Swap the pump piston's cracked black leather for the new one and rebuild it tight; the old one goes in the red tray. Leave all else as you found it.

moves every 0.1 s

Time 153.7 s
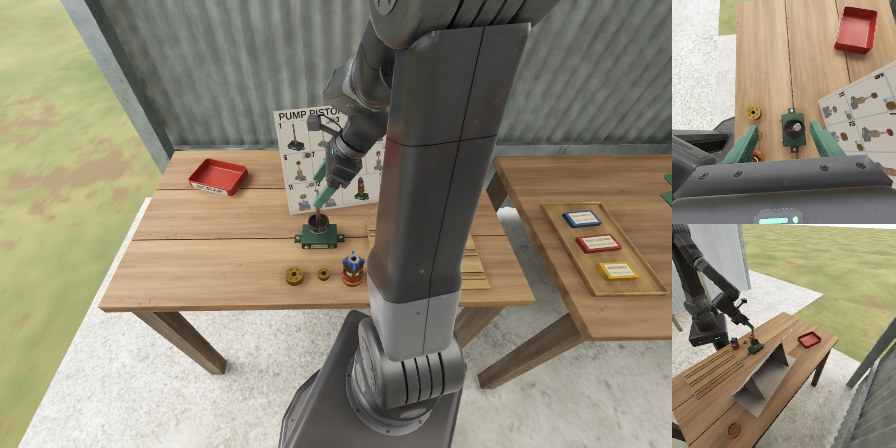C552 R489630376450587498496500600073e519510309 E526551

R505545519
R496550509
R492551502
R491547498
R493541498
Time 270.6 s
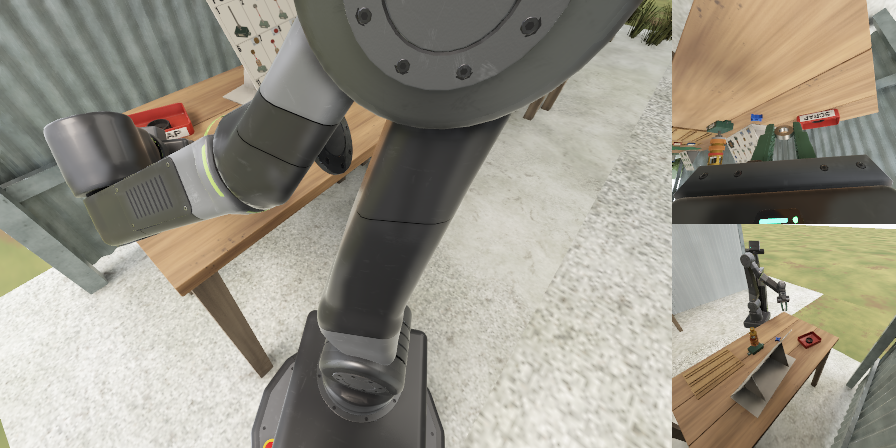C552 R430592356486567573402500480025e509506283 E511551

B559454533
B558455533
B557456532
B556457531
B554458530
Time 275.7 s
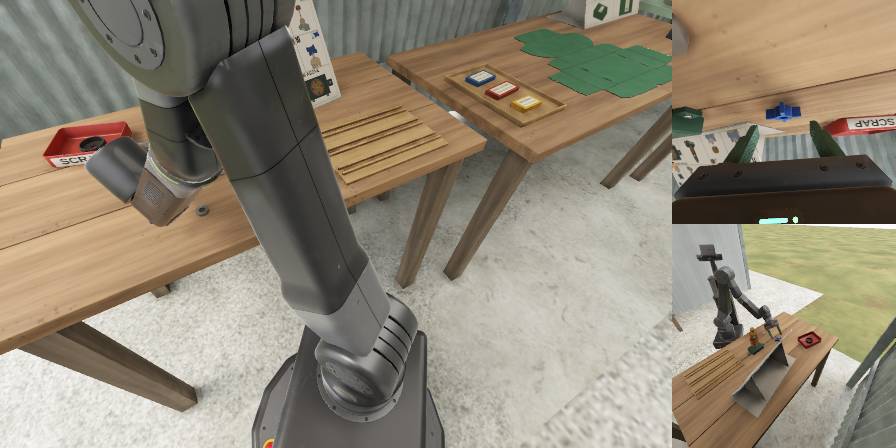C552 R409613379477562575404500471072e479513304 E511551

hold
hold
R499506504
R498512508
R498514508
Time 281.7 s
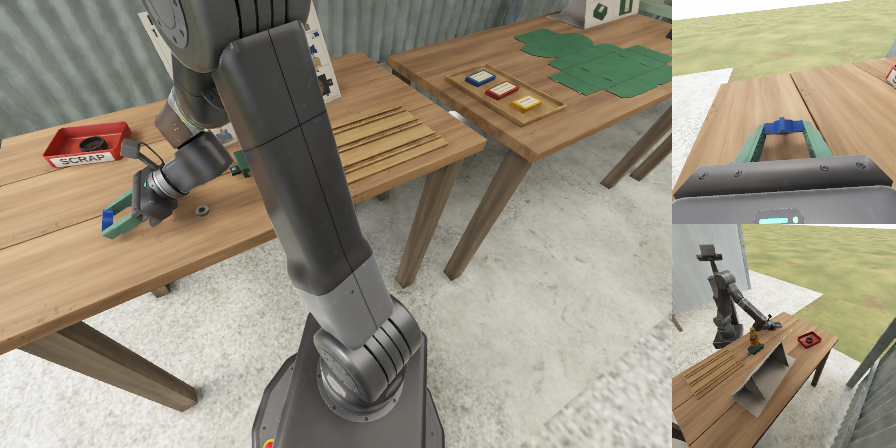C552 R391616340415541467463500593053e480516317 E511551

hold
hold
hold
hold
hold
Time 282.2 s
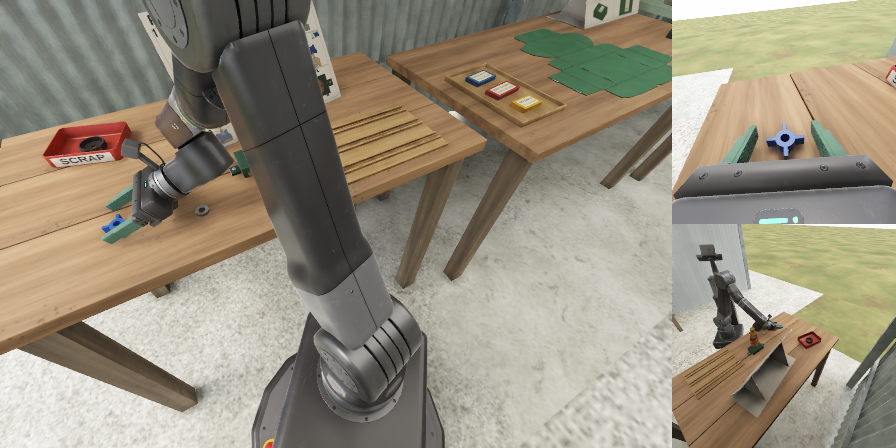C552 R391616340415541467463500593076e480517318 E511551

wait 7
R501499499
hold
hold
hold
R501493500
R501485500501499499480
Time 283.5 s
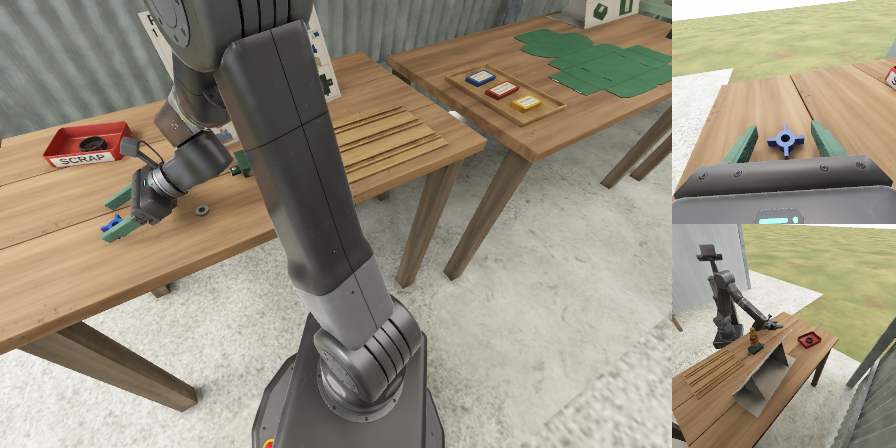C552 R391614340415541466463500593076e480516317 E511551

R504473501504496498500
R507465503507492498500
R511462505510487496500
R514463508513483495500
R516464509515482494500
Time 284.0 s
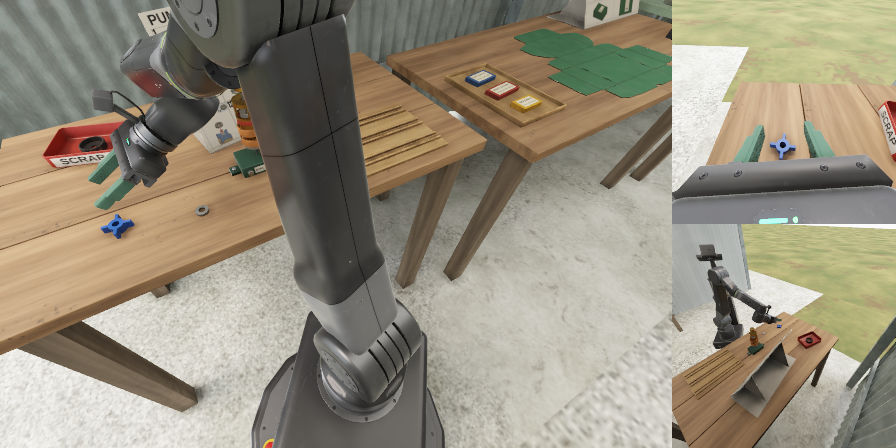C552 R396596343426553457444487582056e488512309 E511551

R517464509516482494500
R517465509515481494500
R518466511515481494500
R520468513515481494500
R522469514515481494500
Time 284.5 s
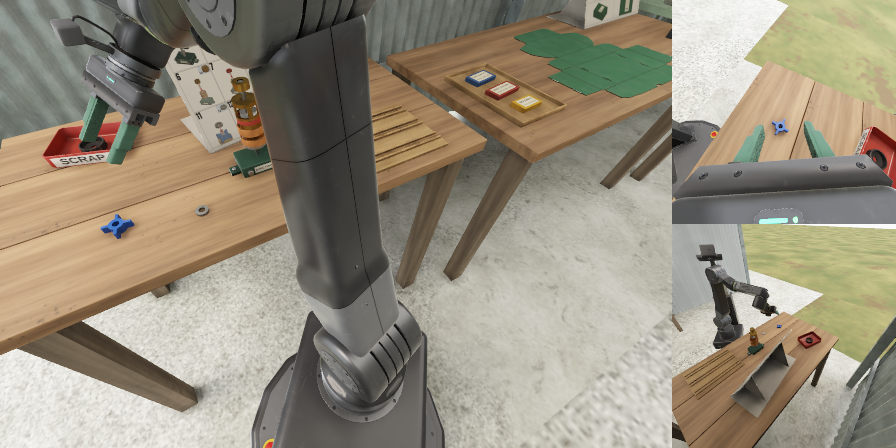C552 R405578349449573454418476552056e492510305 E511551

R524472516515481494500
R525475518515481494500
R527477520515481494500
R529479522515481494500
R532482524515481494500
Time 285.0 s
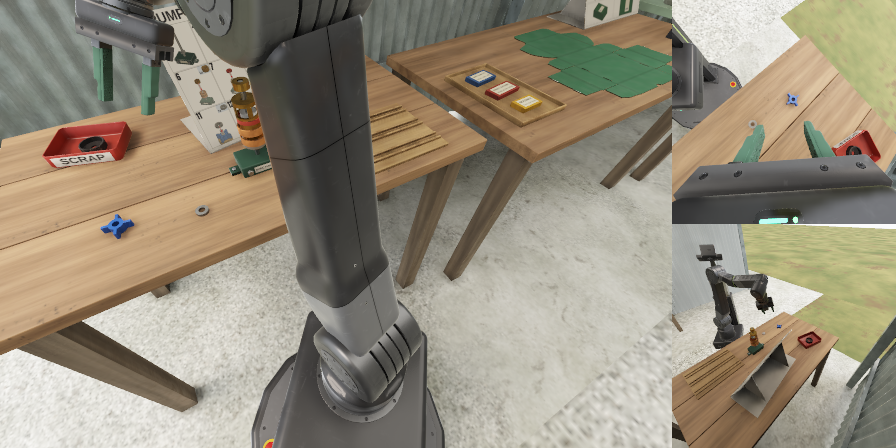C552 R419565360472589463404476515056e491510306 E511551

R533485526515481494500
R535488529515481494500
R538490531515481494500
R542494534515481494500
R543497536515481494500
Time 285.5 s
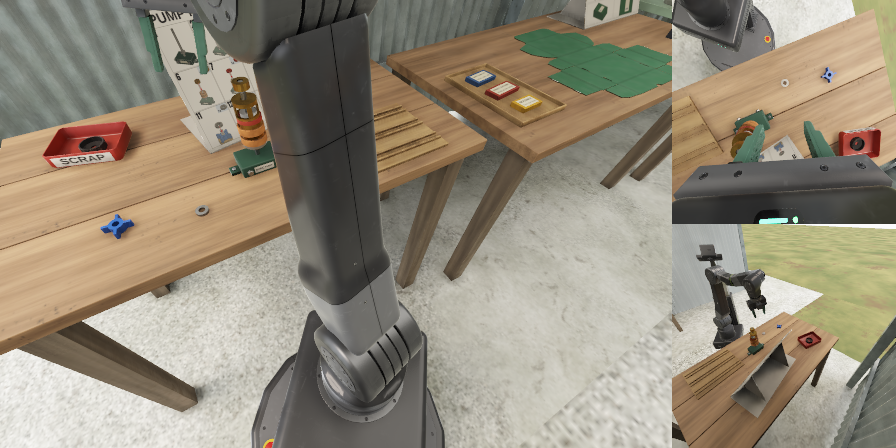C552 R439559377491598483404487476056e492511308 E511551

R541499535514483494500
R537501532513485495500
R529501524509488496500
R518501515506492497500
R508501507
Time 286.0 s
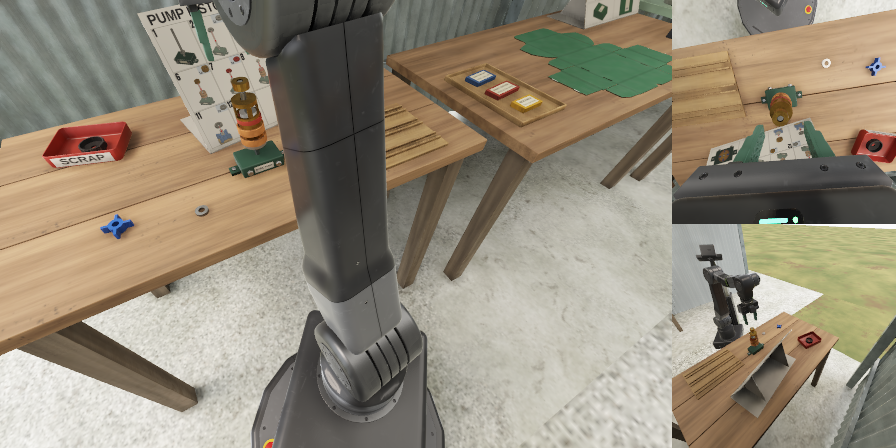C552 R453559390500600500411500455056e495510308 E511551

hold
hold
hold
hold
R502506500
R502514502
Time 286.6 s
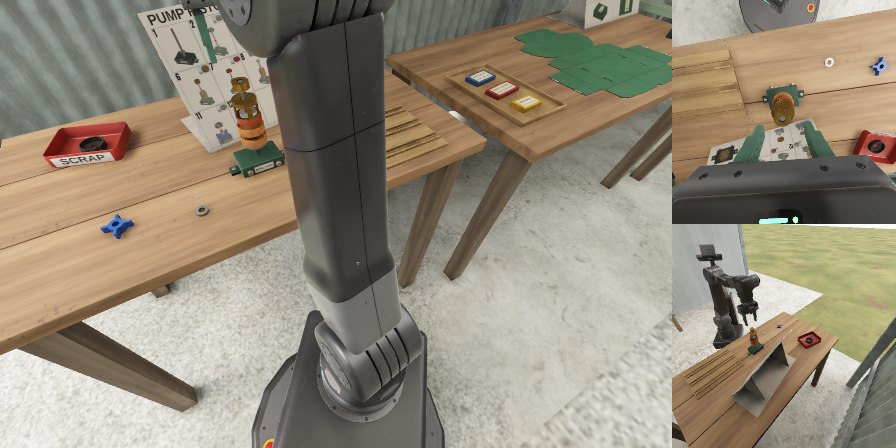C552 R454561390500600500411500455056e495510308 E511551

R502524502
R502531501
R502527500
R502517500
R501507500
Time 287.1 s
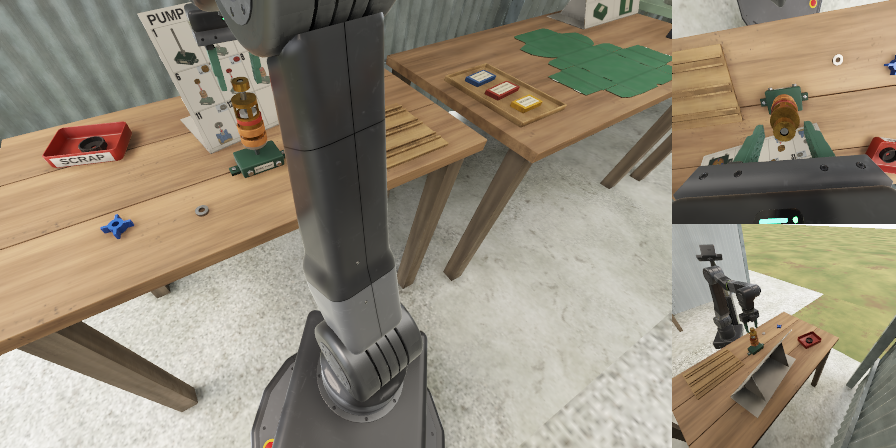C552 R454574391500600500411500455056e495510308 E511551

hold
hold
R501500499501500500460
R501500499500500500460
R501499499500500500460
hold
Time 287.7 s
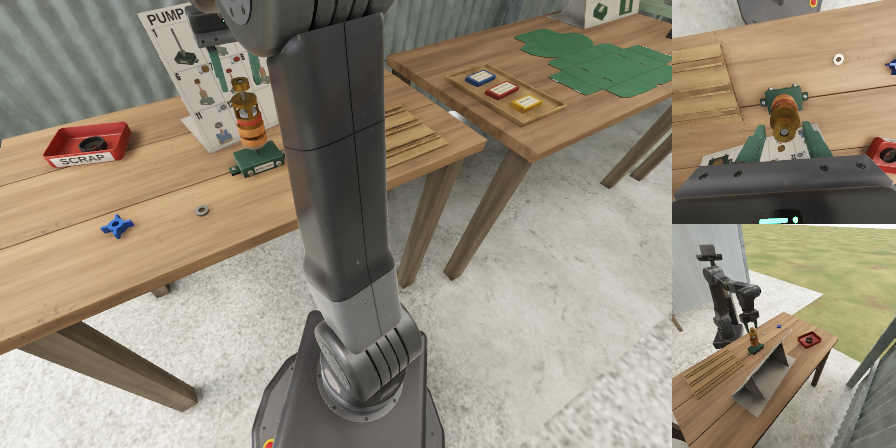C552 R454574391500600500411500455041e495510308 E511551

R501499499500500500460
hold
hold
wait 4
R501499499500475500500
R501499499500450500500
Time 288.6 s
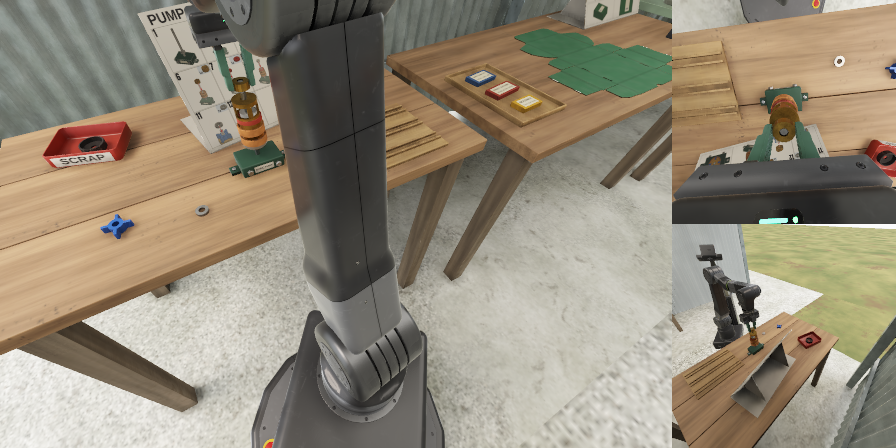C552 R454574391500600500417500444031e495510308 E511551

R501499499500439500500
R501499499500439500500
R501499499500439500500
R502499499500440500500
R502499499500440500500
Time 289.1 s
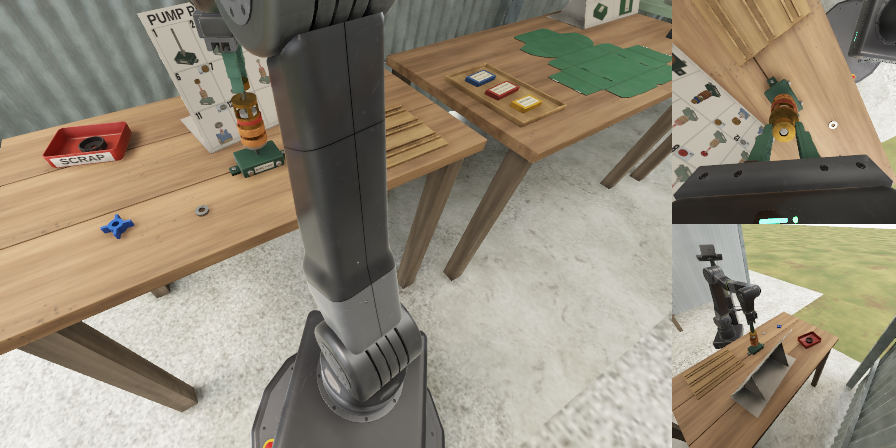C552 R454574391500600500514500401031e495510308 E511551

R502499499500439500500
R502499500500439500500
R502499500500440500500
R502499500500440500500
R502499500500439500500
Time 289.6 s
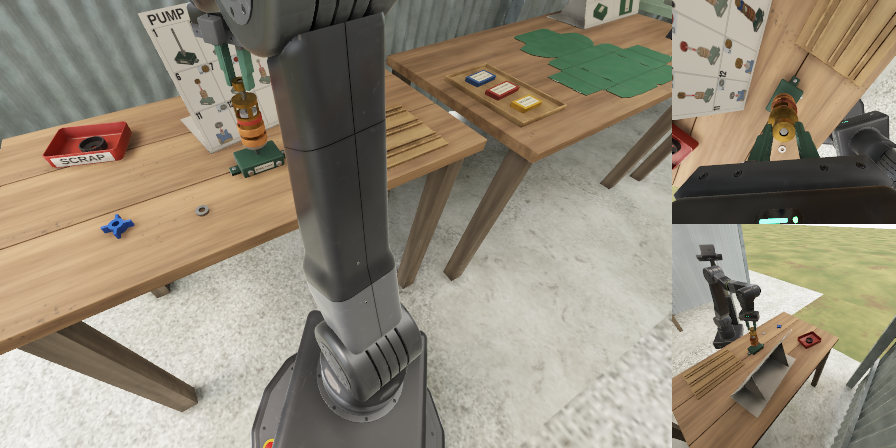C552 R454574391500600500595500469031e495510308 E511551

R502499500500439500500
R501499500500444500510
R501499500500464500509
hold
R501499500500498500500
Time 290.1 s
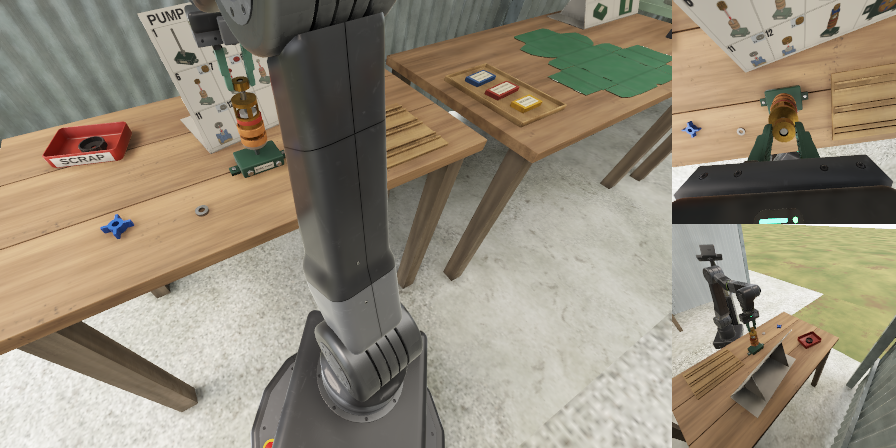C552 R454574391500600500590500544031e495510308 E511551

hold
hold
R501500499
hold
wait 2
R501499499500523500500
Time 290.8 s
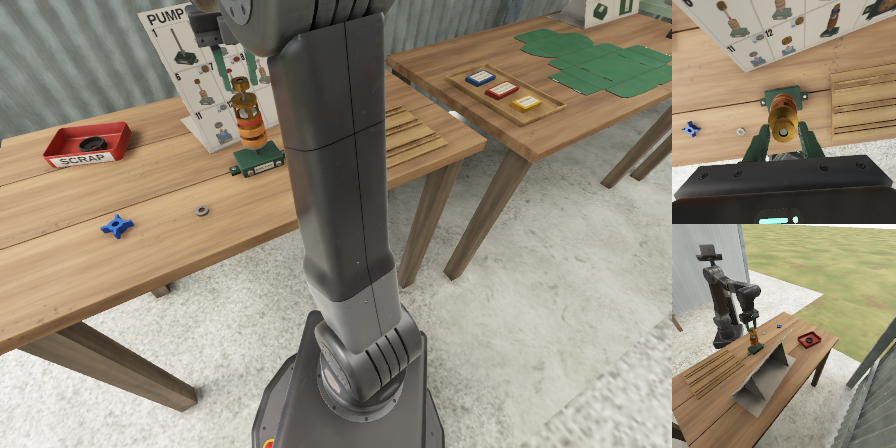C552 R454574391500600500591500541040e495510308 E511551

R501499499500546500500
R501499500500556500500
R501500500500557500500
R501500499500557500500
R501499499500556500500
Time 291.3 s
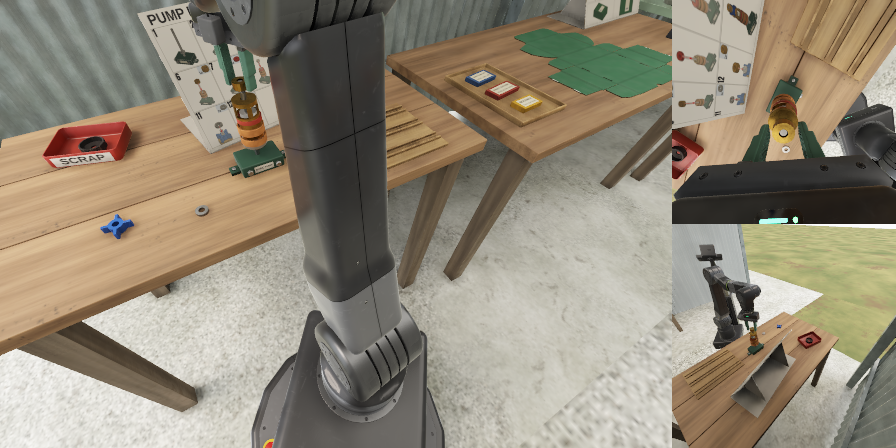C552 R454574391500600500582500443040e495510308 E511551

R500499499500556500500
R500499499500556500500
R501500499500557500500
R501499500500557500500
R501499500500556500500
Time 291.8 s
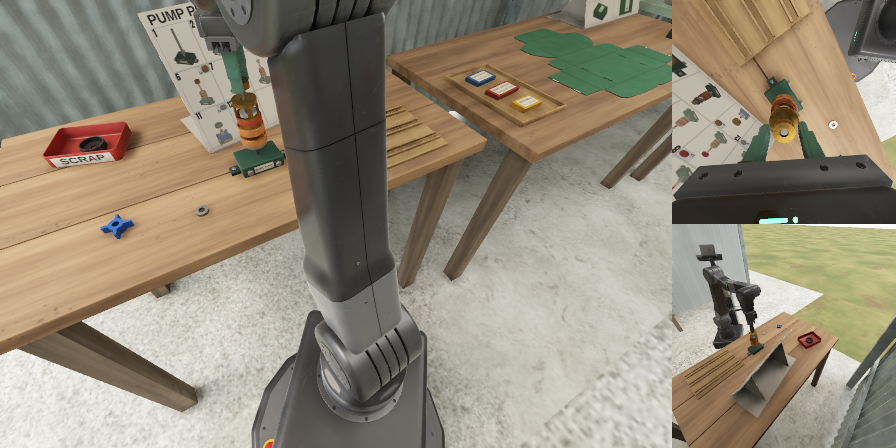C552 R454574391500600500492500400040e495510308 E511551

R501500499500556500500
R501500499500557500500
R501499499500557500500
R501499499500556500500
R501499499500556500500
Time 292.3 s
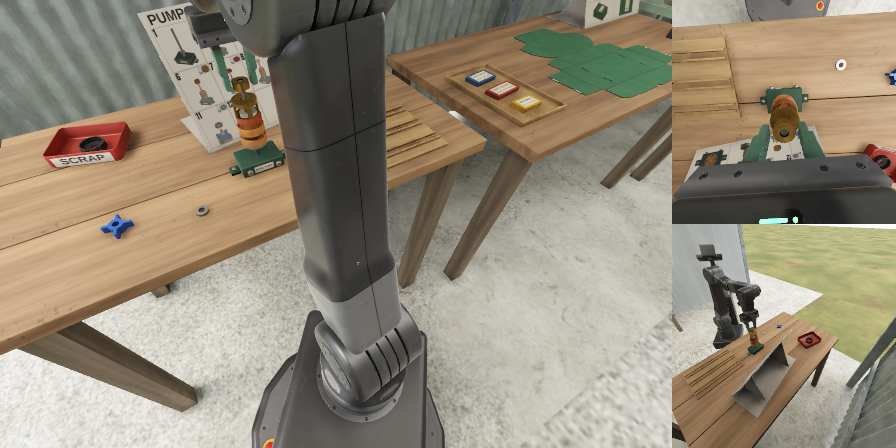C552 R454574391500600500410500456040e495510308 E511551

R501499500500557500500
R501500500500557501500
R501500499500556501500
R501499499500556500500
R501499499500557500500
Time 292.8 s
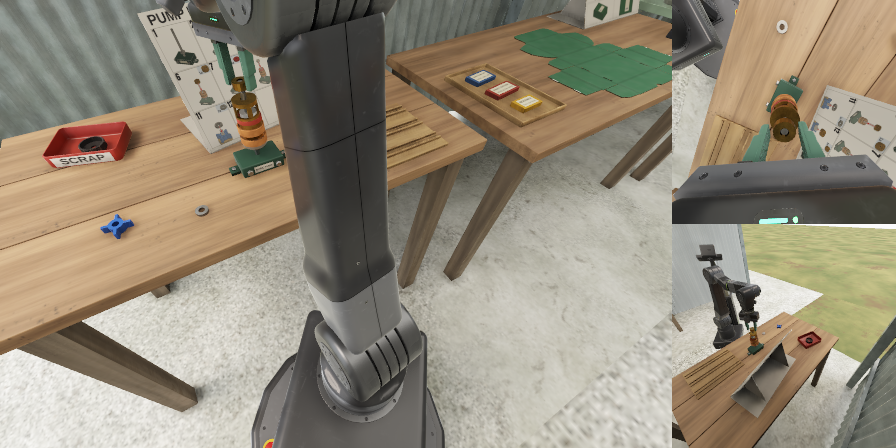C552 R454574391500600500417500556040e495510308 E511551

R501500499500557500500
R501499499500556500500
R500499500500556500500
R500499500500556500500
R501500499500557500500
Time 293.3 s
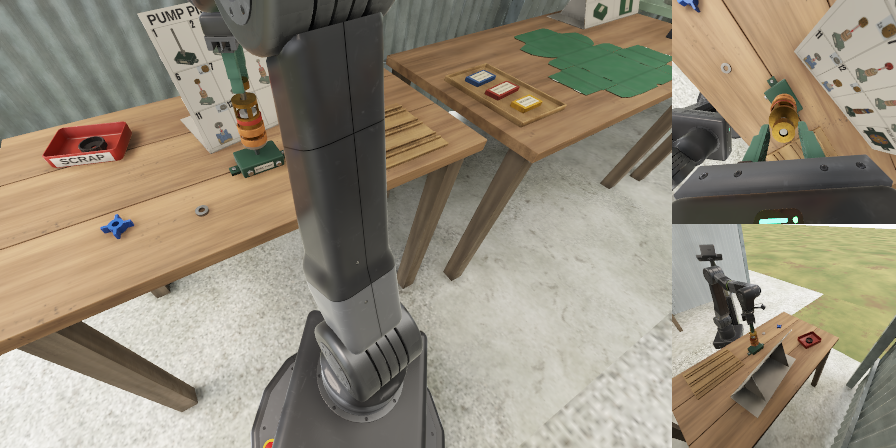C552 R454574391500600500507500600040e495510309 E511551

R501500499500557500500
R501499499501553500460
R501499499501533500500
R501499499500512500500
hold
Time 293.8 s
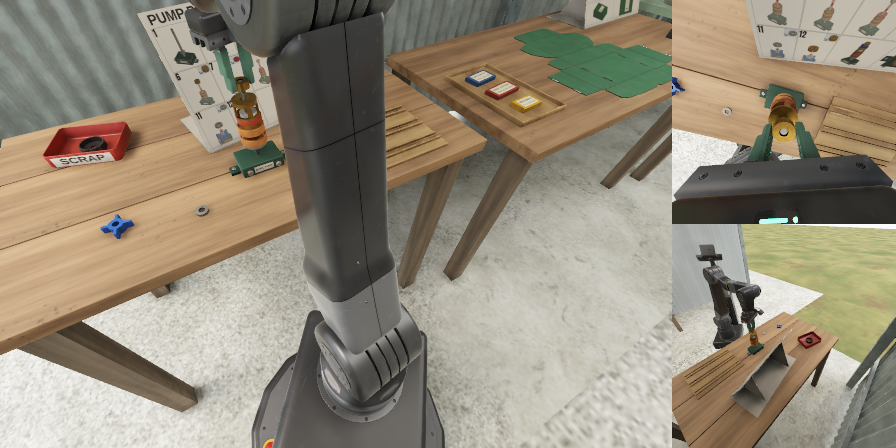C552 R454574391501600500563500578031e495510308 E511551

hold
hold
R501500500500496500500
R501500500500475500500
R501500500500452500500
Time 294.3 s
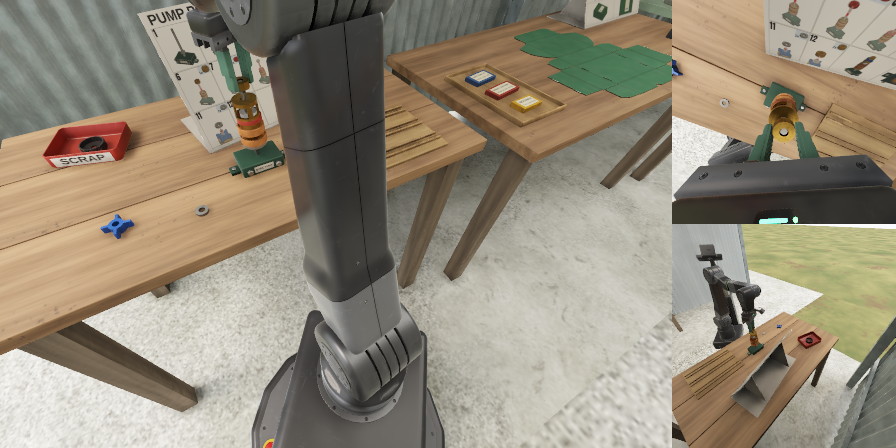C552 R454574391501600500542500591030e495510309 E511551

R501500500500441500500
R501500500500440500500
R501500499500440500500
R501500499500439500500
R501500499500439500500
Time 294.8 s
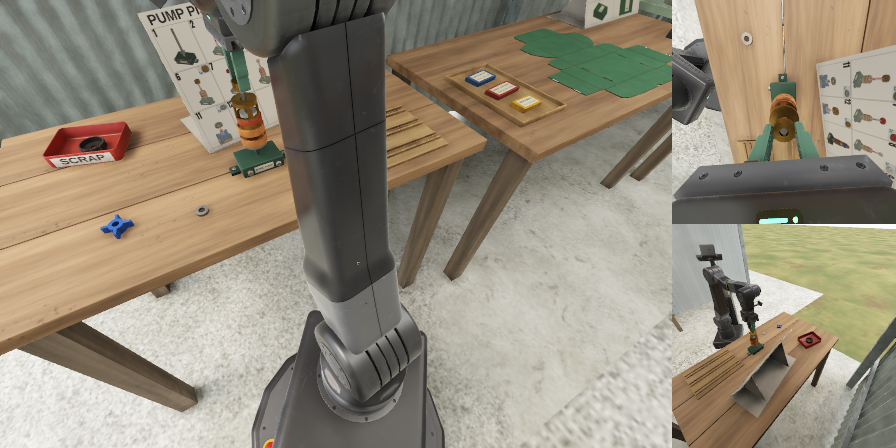C552 R454574391500600501437500578030e495510308 E511551

R501500499500439500500
R501500499500439500500
R501500499500439500500
R501500499500439500500
R501500499500439500500
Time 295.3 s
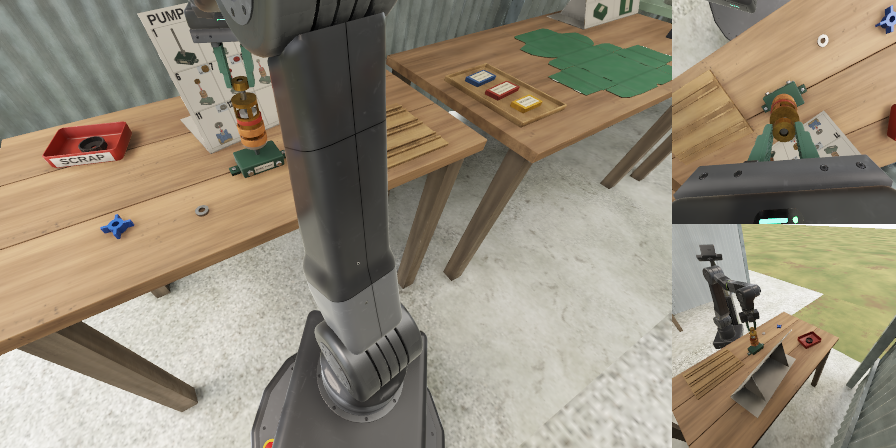C552 R454574391500600500403500477030e495510308 E511551

R501500499500439500500
R501500499500439500500
R502500499500439500500
R502500499500439500500
R502500499500439500500
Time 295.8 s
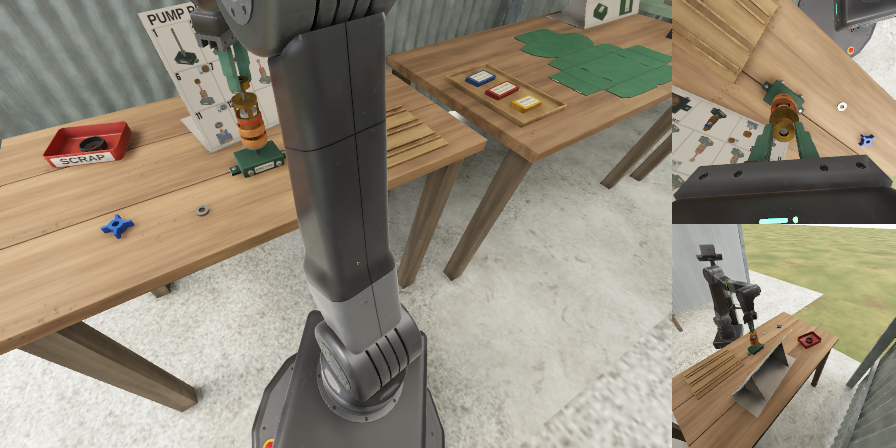C552 R454573391499600500479500402030e495510308 E511551

R502500499500439500500
R502500499500439500500
R502500499500439500500
R502500500501439500500
R502500500501439500500
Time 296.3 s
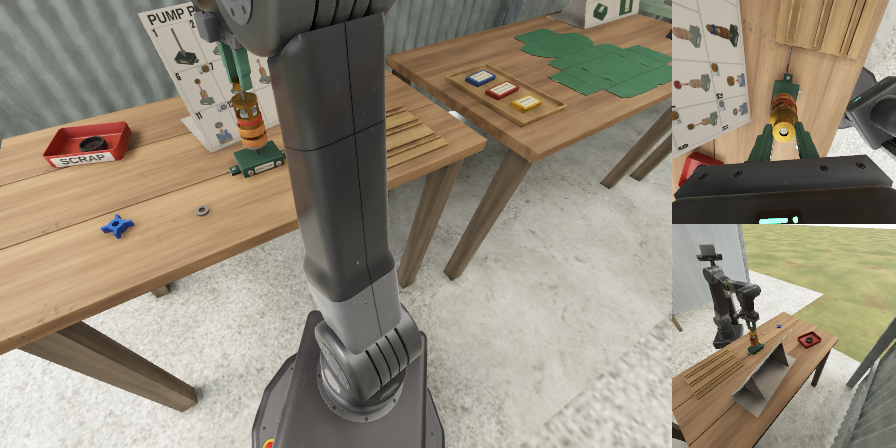C552 R454573391500600499579500439030e495510308 E511551

R502500500501439500500
R502500500500439500500
R502500500500439500500
R501500500501444500510
R501500500501464500500
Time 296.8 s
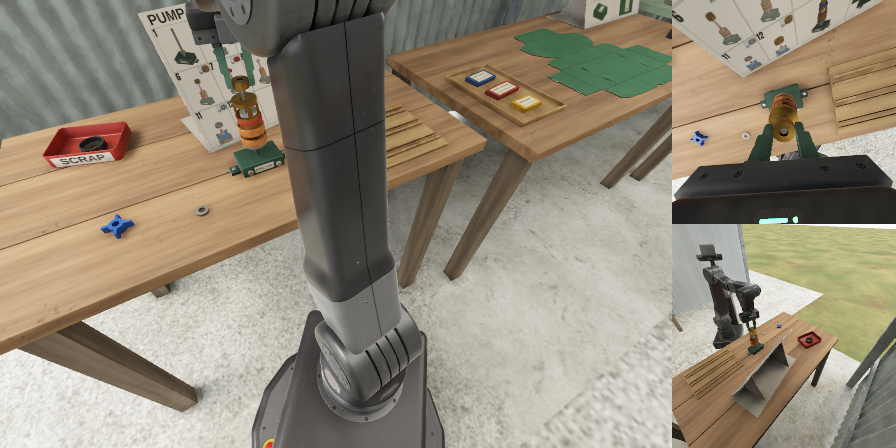C552 R454573391500600500592500539030e495510308 E511551

hold
R501500500500498500500
hold
hold
R501499499500523500500
R501499499500546500500
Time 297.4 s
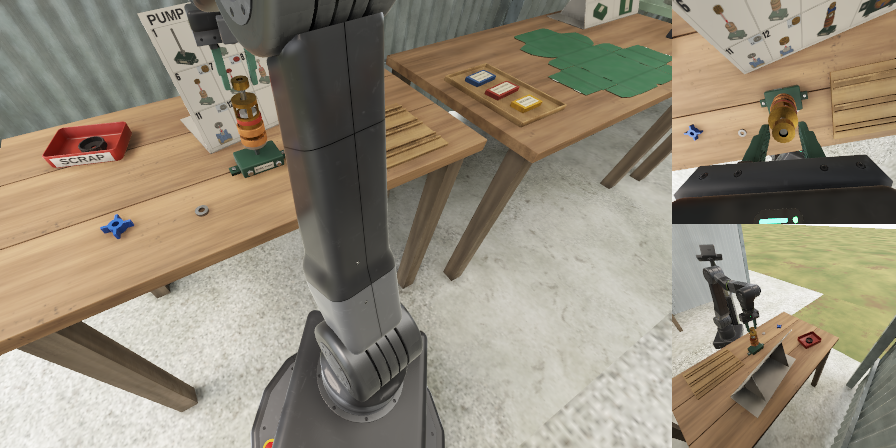C552 R454573391500600500595500532040e495510308 E511551

R501499499500556500500
R501499499500557500500
R501499500500557500500
R501500500500556500500
R501500499500556500500
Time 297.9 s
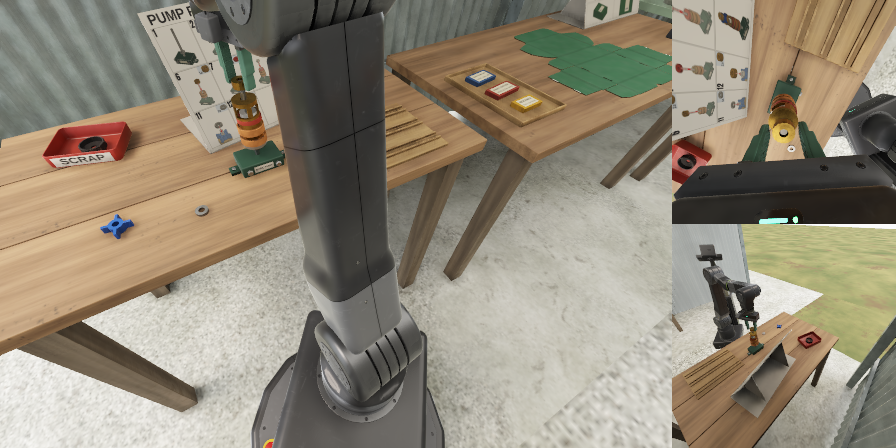C552 R454573391500600500576500435040e495510308 E511551

R501499499500557500500
R501499499500557500500
R500500499500556500500
R500500499500556500500
R501499499500556500500
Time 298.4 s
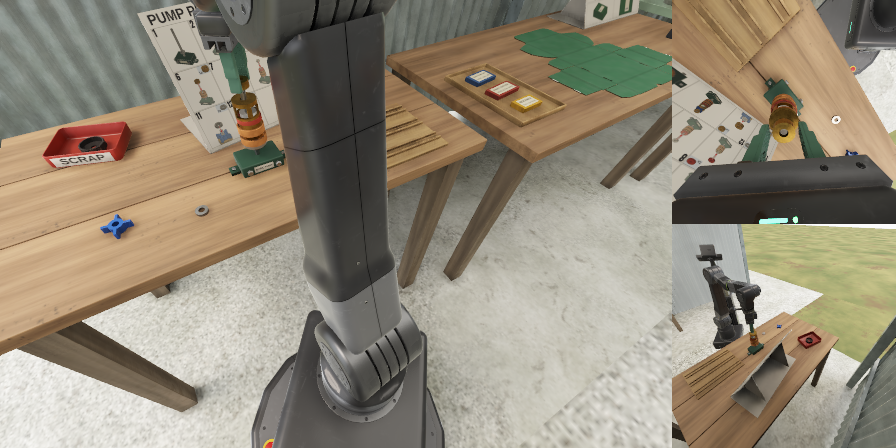C552 R454574391500600500482500402040e495510308 E511551

R501499500500557500500
R501499500500557500500
R501500499500556500500
R501500499500556500500
R501499499500557500500
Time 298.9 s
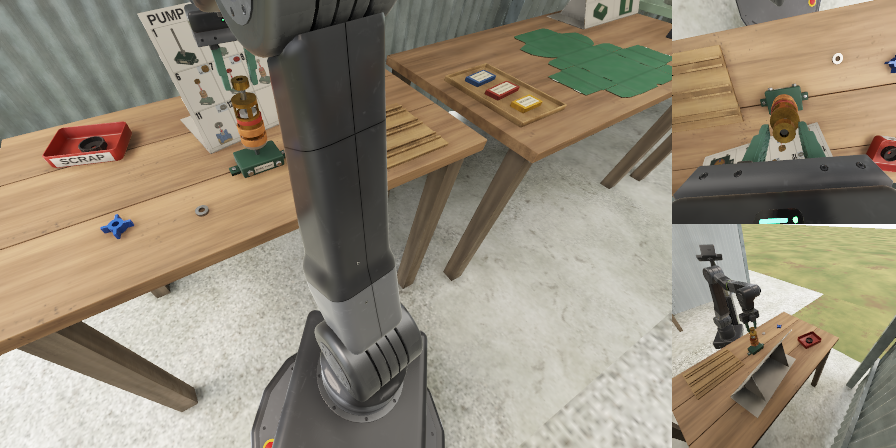C552 R454574391500600500406500466040e495510308 E511551

R501499500500557500500
R501499499500556500500
R501500499500556500500
R501500499500556500500
R501499500501557500500
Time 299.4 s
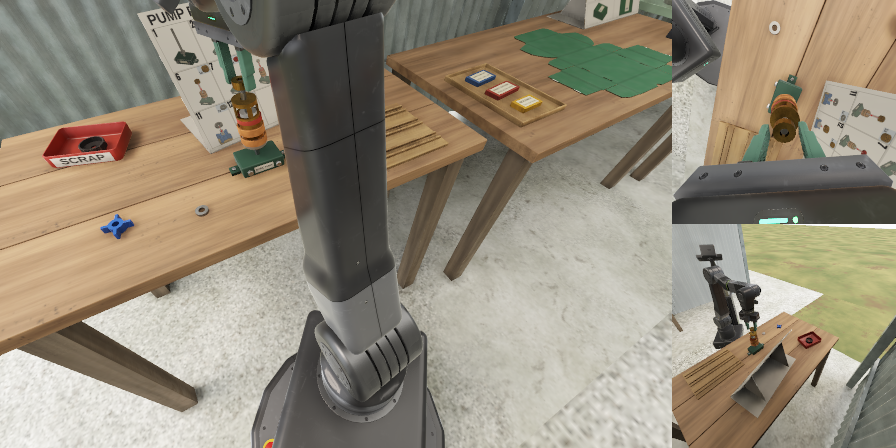C552 R454574391501600500423501564040e495510308 E511551

R501499500501557500500
R501499499500556501500
R501500499500556501500
R501499499500557500500
R500499499500557500500
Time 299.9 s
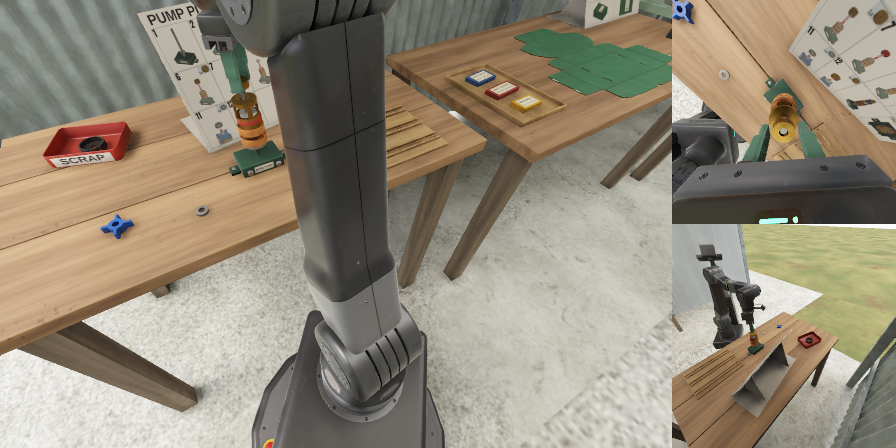C552 R454573391500600500518500598040e495510308 E511551

R500499499500552500460
R501500499500533500500
hold
hold
R501499500500496500500
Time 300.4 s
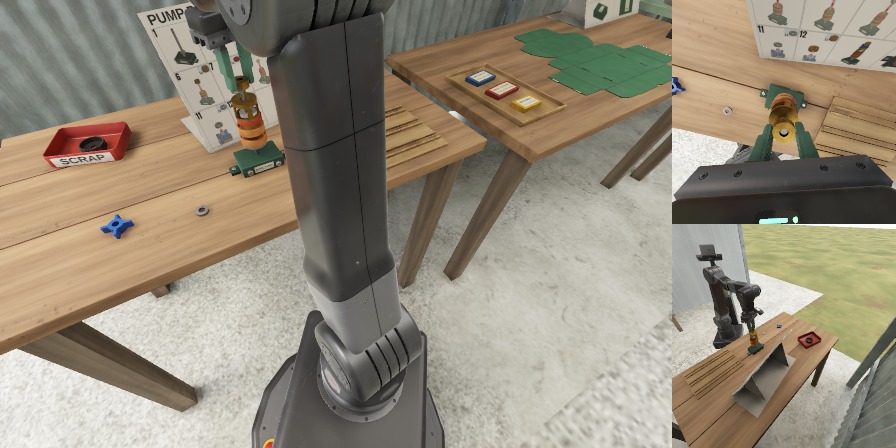C552 R454574391500600500563500578030e495510308 E511551

R501499500500475500500
R501499500501452500500
R501499500501441500500
R501499500500440500500
R501499500500439500500
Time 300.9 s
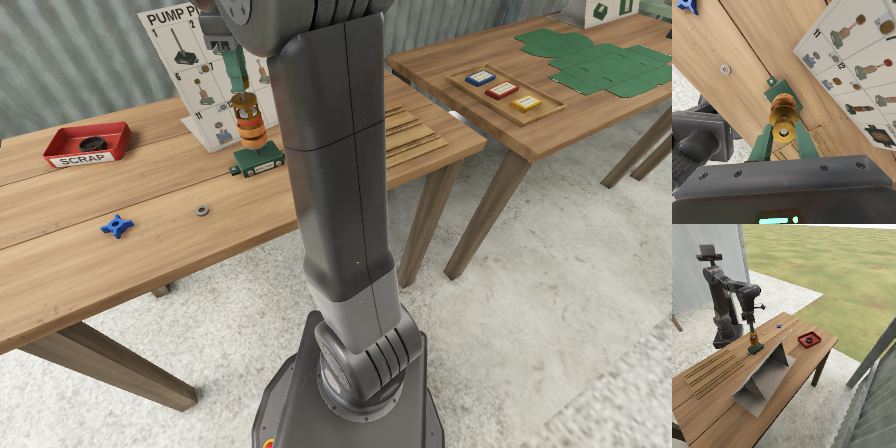C552 R454573391501600500488500599030e495510309 E511551

R501499499500439500500
R501499499500439500500
R501499499500439500500
R501499499500439500500
R501499499500439500500
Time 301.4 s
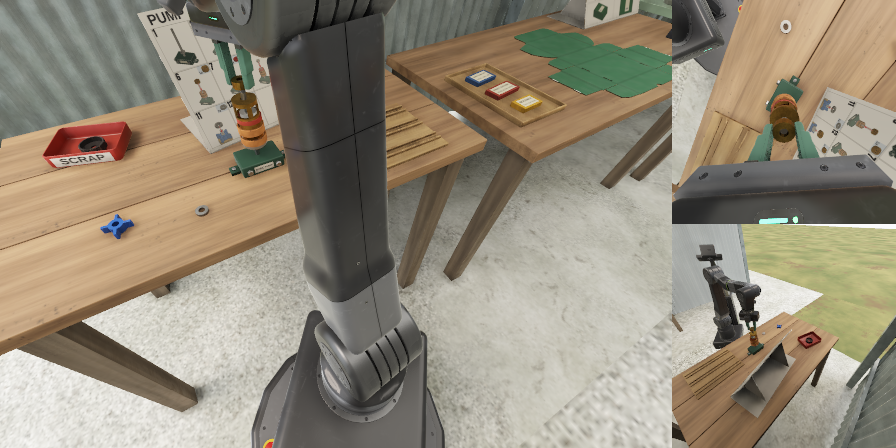C552 R454573391500600500405500532030e495510308 E511551

R501499499500439500500
R501499499500439500500
R501499499500439500500
R501499499500439500500
R502499499500439500500
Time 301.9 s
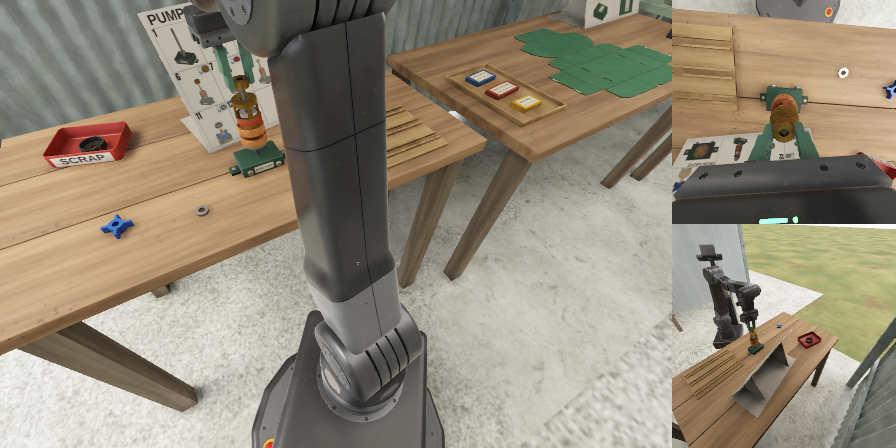C552 R454573391500600500430500428030e495510308 E511551

R502499499500439500500
R502499499500439500500
R502499499500439500500
R502499499500440500500
R502499499500440500500
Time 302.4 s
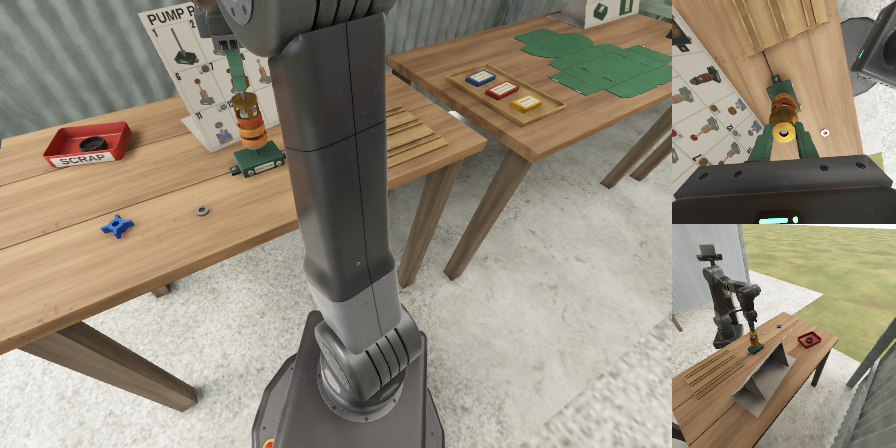C552 R454573391499600500534500406030e495510308 E511551

R502499499500439500500
R502499500500439500500
R502499500500439500500
R502499500500439500500
R502499500500439500500
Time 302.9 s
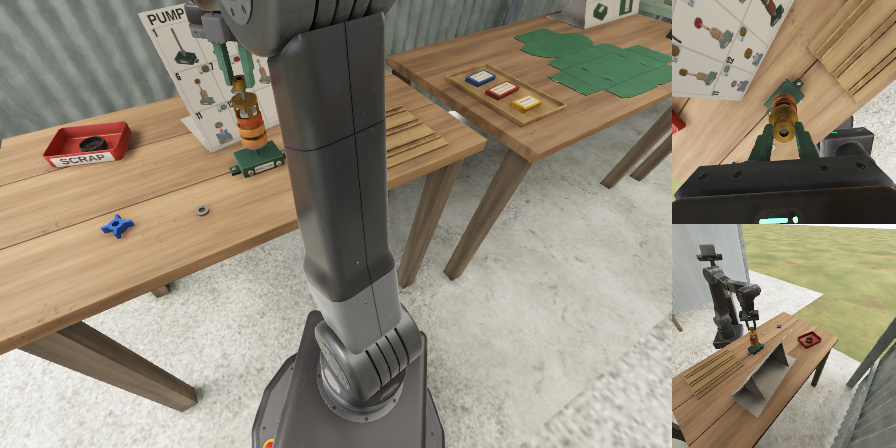C552 R454573391500600499600500490030e495510308 E511551

R501499500501443500510
R501499500501464500500
R501499500500487500500
R501500500500498500500
hold
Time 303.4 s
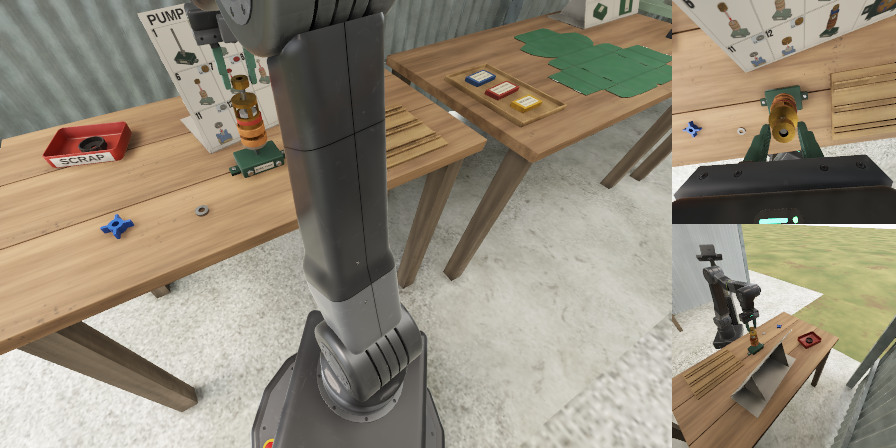C552 R454573391500600500590500544040e495510308 E511551

R501499499
R501499499
hold
hold
R501499499500525500500
R501499499500550500500
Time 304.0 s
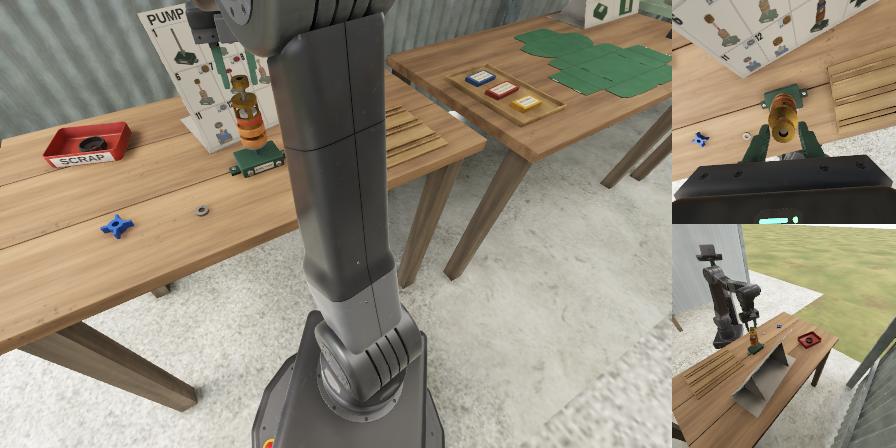C552 R454573391500600500598500520040e495510308 E511551

R501499499500560500500
R501500500500561500500
R501500500500561500500
R501499499500561500500
R501499499500561500500
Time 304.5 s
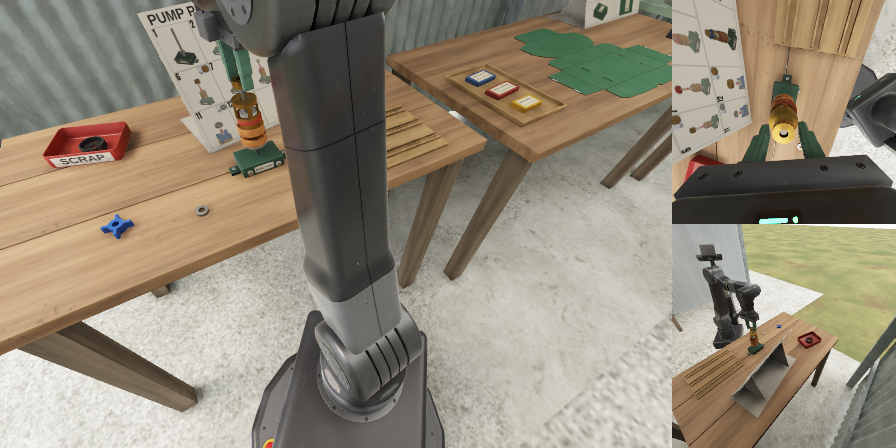C552 R454573391500600500561500421040e495510308 E511551

R500499499500561500500
R500500499500560500500
R501500499500560500500
R501499499500561500500
R501499500500561500500
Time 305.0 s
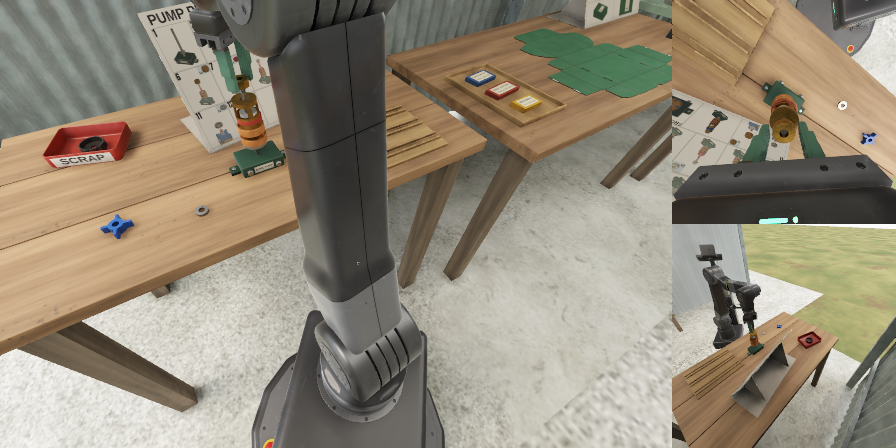C552 R454573391500600500455500411040e495510308 E511551

R501499500500561500500
R501500499500561500500
R501499499500561500500
R501499499500561501500
R501499500500561501500
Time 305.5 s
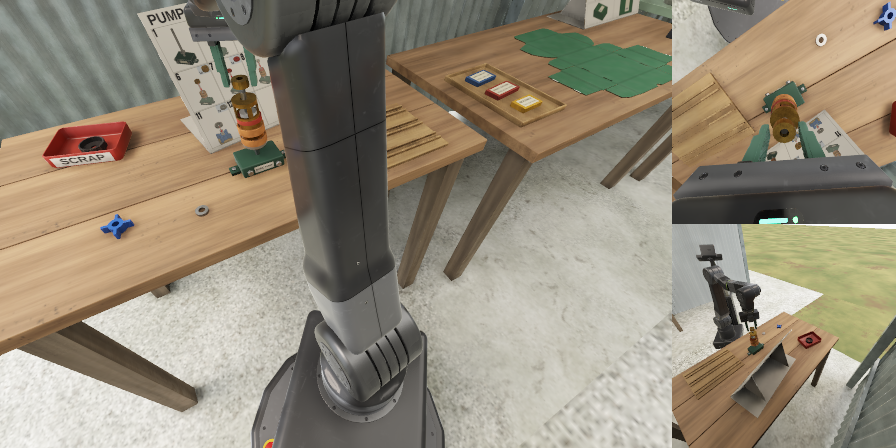C552 R454573391500600500400500491040e495510308 E511551

R501500499500561500500
R501500499500561500500
R501499499500560500500
R501499499500560500500
R501500500500561500500
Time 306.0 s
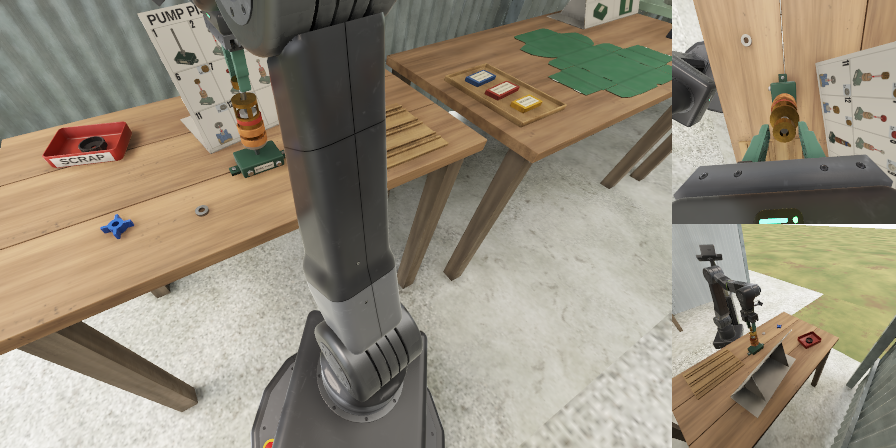C552 R454573391500600500458500591040e495510308 E511551

R501500500500561500500
R501499499500561500500
R500499499500561500500
R500499499501557500460
R501499499501536500500
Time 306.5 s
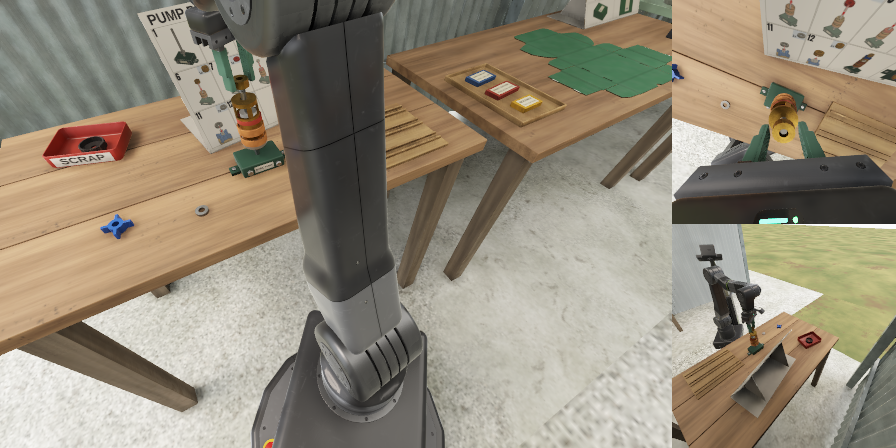C552 R454573391501600500559500581040e495510308 E511551

R501499499
R501500500500502500500
R501500500
hold
R501500500500496500500
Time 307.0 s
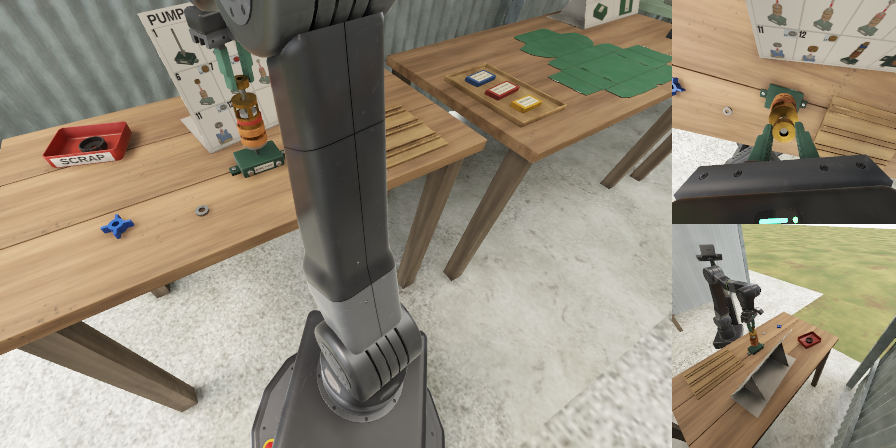C552 R454573391501600500563500578030e495510308 E511551

R501500500500475500500
R501500500500452500500
R501500500500441500500
R501500500500440500500
R501500499500439500500
